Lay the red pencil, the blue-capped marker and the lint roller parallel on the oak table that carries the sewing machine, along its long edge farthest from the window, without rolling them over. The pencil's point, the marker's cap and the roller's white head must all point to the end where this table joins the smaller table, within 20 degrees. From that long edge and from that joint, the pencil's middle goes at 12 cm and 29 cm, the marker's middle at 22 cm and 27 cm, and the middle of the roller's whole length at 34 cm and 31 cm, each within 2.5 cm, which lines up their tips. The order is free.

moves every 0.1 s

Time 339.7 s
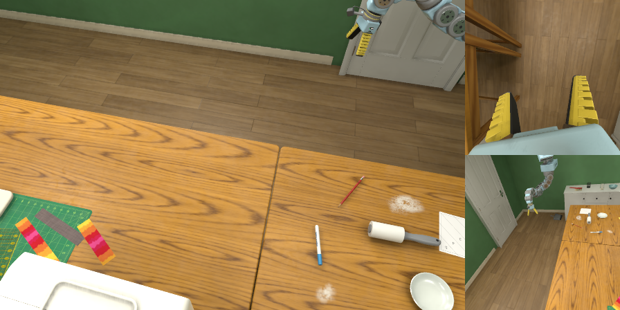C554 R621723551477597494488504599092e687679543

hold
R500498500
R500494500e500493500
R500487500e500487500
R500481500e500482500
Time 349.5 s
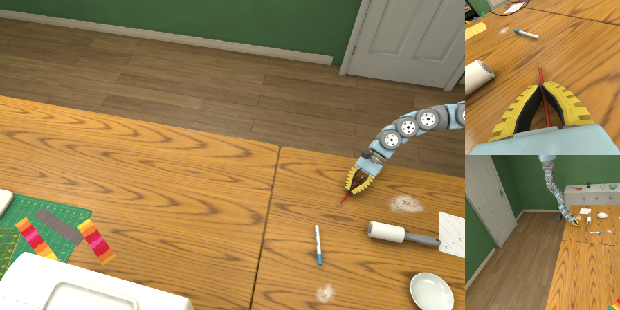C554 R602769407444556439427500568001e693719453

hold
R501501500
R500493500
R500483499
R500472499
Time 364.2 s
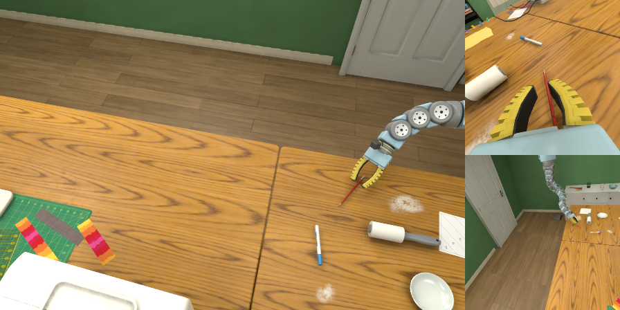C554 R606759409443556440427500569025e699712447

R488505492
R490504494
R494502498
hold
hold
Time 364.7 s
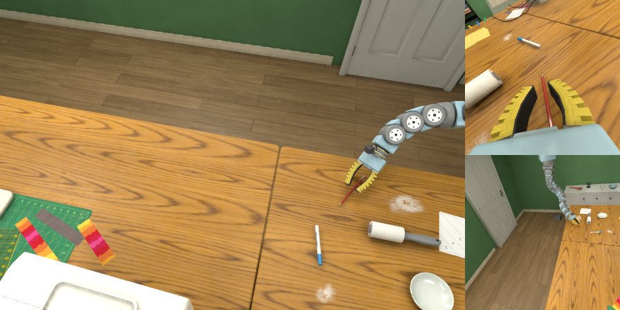C554 R602761407443556440427500569025e695713449

hold
R495507495500500500497
R491514491
R491515492
R493513494501500501500
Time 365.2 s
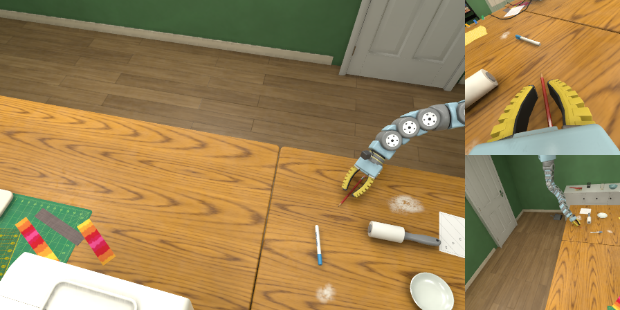C554 R599766404443556440428500569023e690715451

R496511496
R498508499500500500500
hold
R500501500
hold
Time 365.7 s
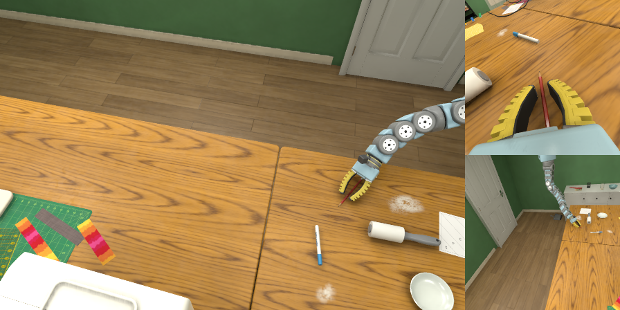C554 R598769403443556440427500569023e688716453

hold
R500501500500500500477
hold
hold
hold
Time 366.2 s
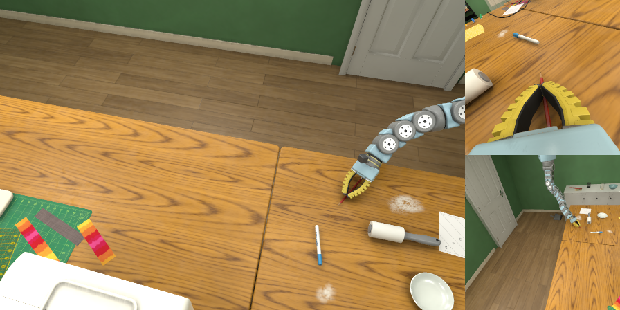C554 R597768403443556440428500569000e688716453

hold
hold
R501504499
R501505498
R503506500
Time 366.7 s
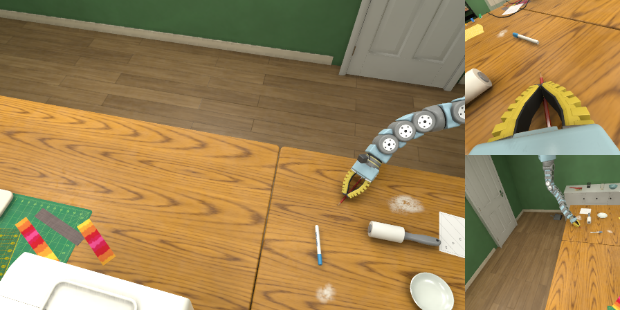C554 R597768403443556440428500569000e688716453

R508506505
R514506512
R519506517
R520506520
R521506521
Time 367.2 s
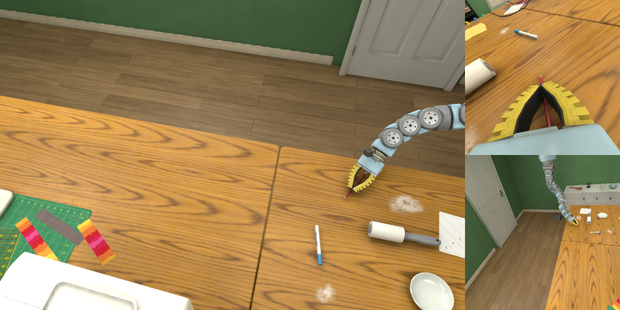C554 R604768410442555439427500569000e696718451

R522507521
R522507523
R522507523
R523507523
R522507523
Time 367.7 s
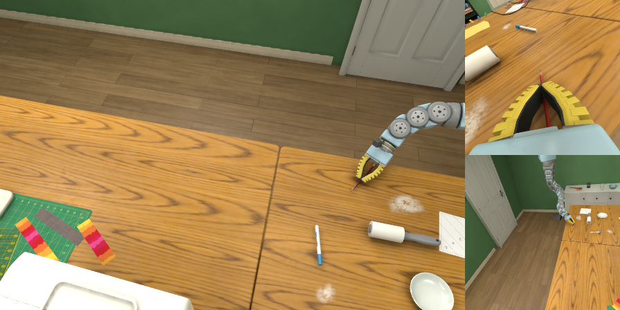C554 R614768420442554439428500569000e706719451

R522507523
R520507520
R517507518
R513507513
hold
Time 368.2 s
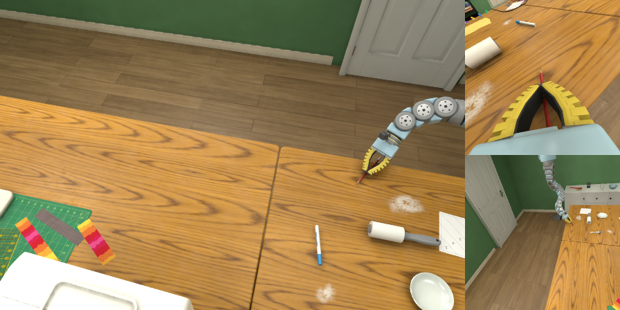C554 R621768427443555439427500569000e712720452

hold
hold
hold
R505506504
R508506507
R511506511
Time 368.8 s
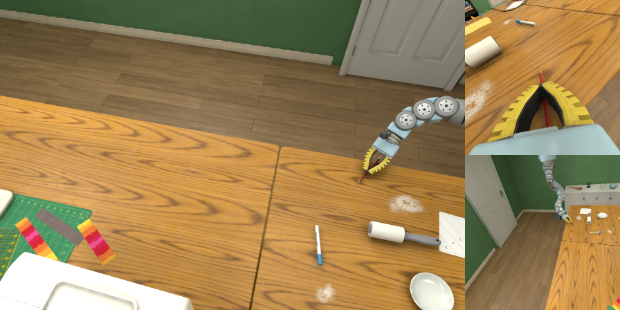C554 R622768428443555439427500569000e713720452

R513506513e508506505
R512506511
R509506507
hold
hold
R502501501500500500500
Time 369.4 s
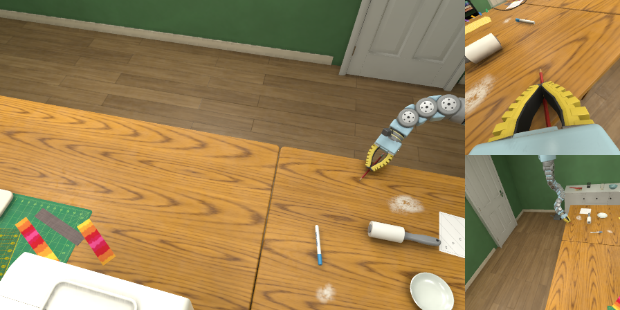C554 R624768431442555440427500569000e716721453

hold
hold
hold
R501500500
hold
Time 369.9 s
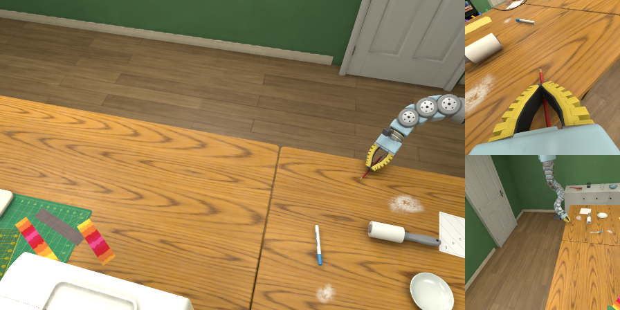C554 R625768431442555440427500569000e716721453

hold
hold
R500501501500500500512
hold
hold
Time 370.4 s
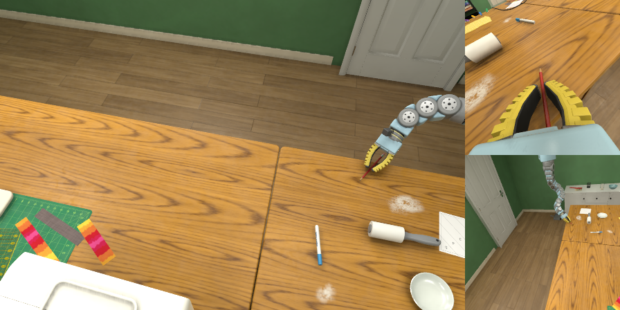C554 R625769432443555440427500569019e716721453

hold
hold
R505499504
R512499511501500499500
R517499517501501499500
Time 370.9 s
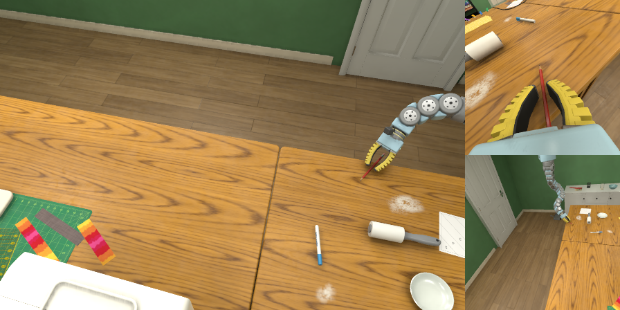C554 R628768434443556440427500569019e717721453

R519499521
R521501521500501499500
R521501521500502499500
R515503515
R507505507
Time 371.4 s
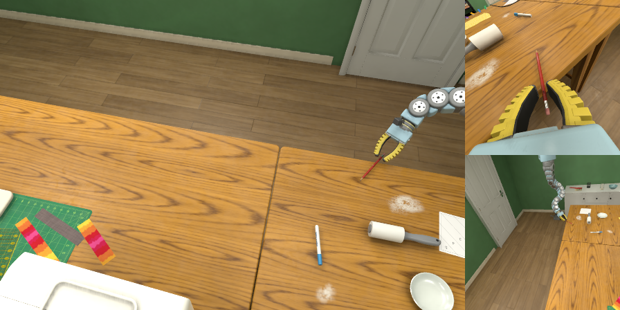C554 R638768444442557442429500571019e725721455

R501505503
R501506501
R500505500
hold
hold
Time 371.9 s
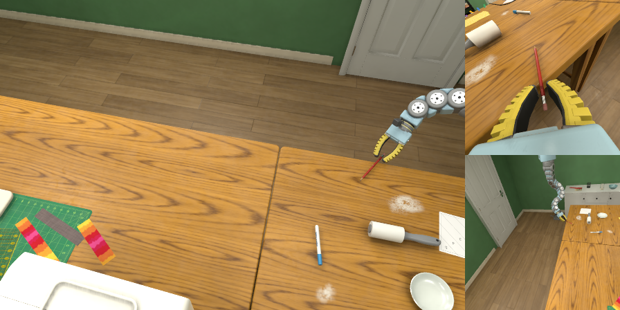C554 R638771445442557442429500571019e725723456

R501500500
R501500500500500500481
hold
hold
hold
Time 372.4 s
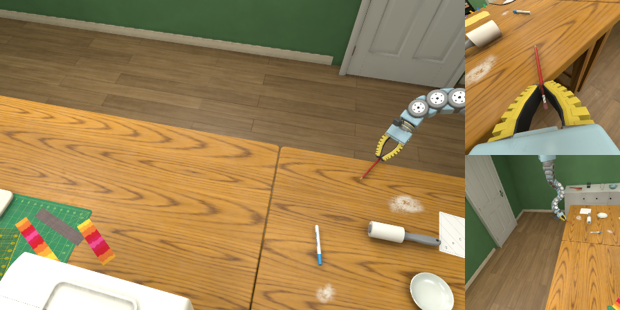C554 R638771445442557442429500571004e725723456

hold
R500494500
R500485500
R499474500
R499465500
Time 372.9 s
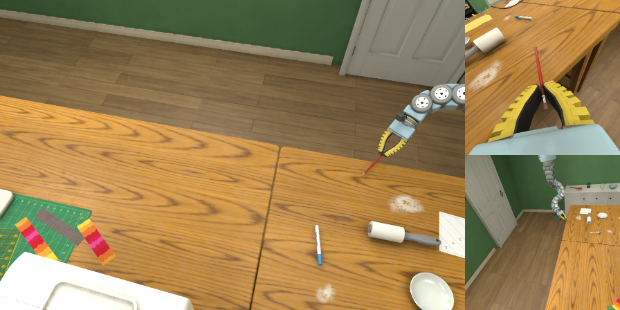C554 R639762445442557442429500571004e725719454

R499463499e500484497
R499465499e500487499
R499475498
hold
R499498500
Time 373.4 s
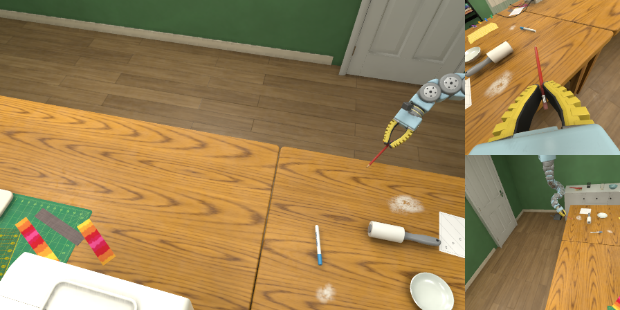C554 R638749445442557442429500571004e725713453

hold
hold
B501500501
B505498503
B509495506
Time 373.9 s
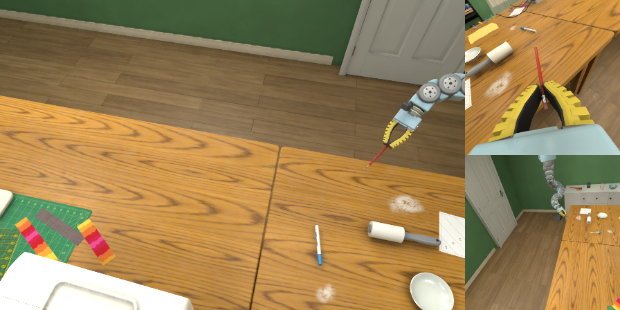C554 R637749444442557441429500570004e725713453

B514493509
B519492513
B524489516
B527486519
B531484521
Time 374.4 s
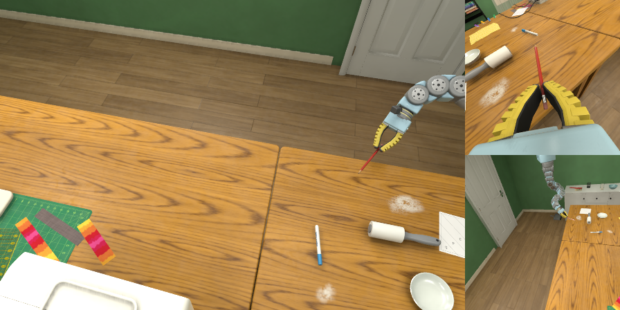C554 R627749439446557438425500566004e715713453

B535481524
B539478526
B543475529
B545472531
B547470533
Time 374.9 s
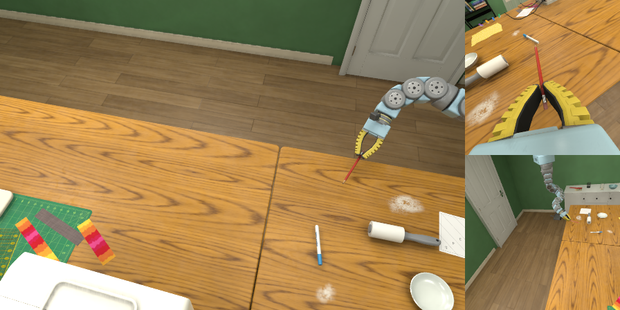C554 R608749431453557433418500557004e695713454

B550467535
B551463537
B552459538
B553457539
B554455540
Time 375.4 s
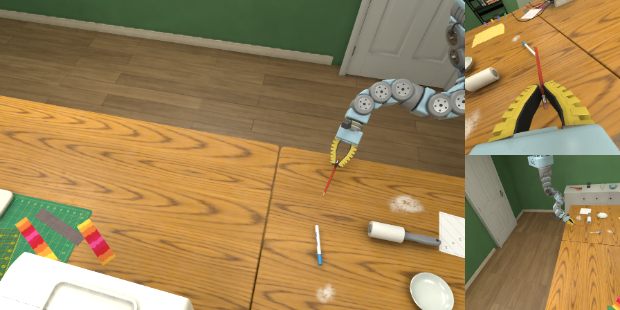C554 R585749421463557426411500545004e668713457

B553452540
B551449541
B550448541
B549447541
B547445541
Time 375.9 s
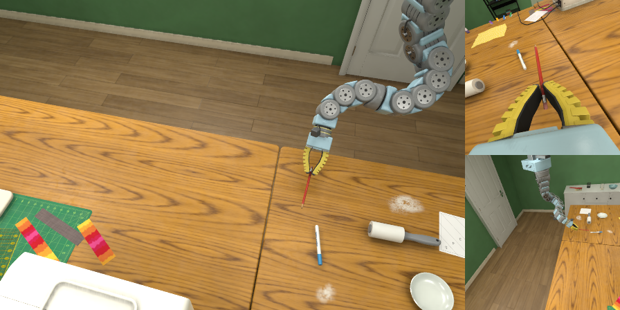C554 R561749413475557422405500530004e637713460

B544444541
B541444540
B538445538
B535446537
B532448536
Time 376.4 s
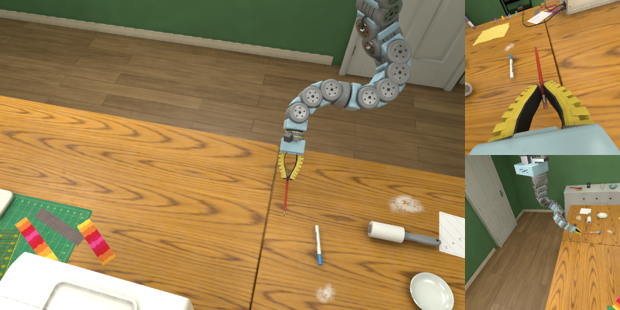C554 R542749408487557419401500516004e609713466

B529450534
B526452532
B523454530
B520457528
B517461526
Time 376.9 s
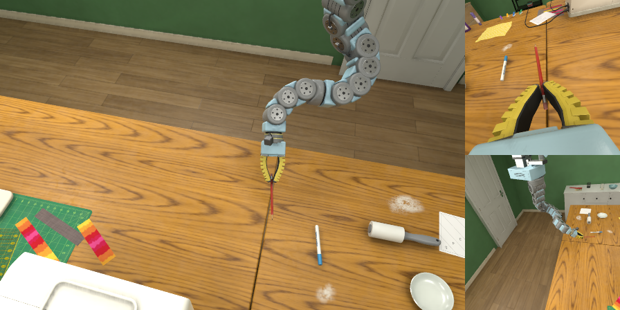C554 R528749406497557418400500504004e588713471

B515465523
B513469520
B510473518
B507478515
B506482511
